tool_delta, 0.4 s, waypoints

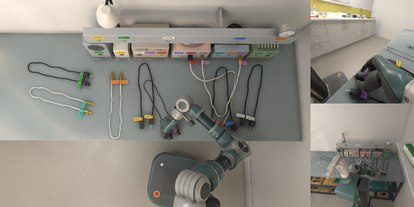R 83 1266 0, 14 84 -52, -91 -9 -39, 17, tips 15 24 125, 15 69 126, 7 44 74, -10 40 66, -21 39 60. Base. Camera 2125, 0 99 13, 100 0 0

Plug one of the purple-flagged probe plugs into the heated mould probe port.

R496499508500500500501t496499499i500501500m500500500r500500500l500500500
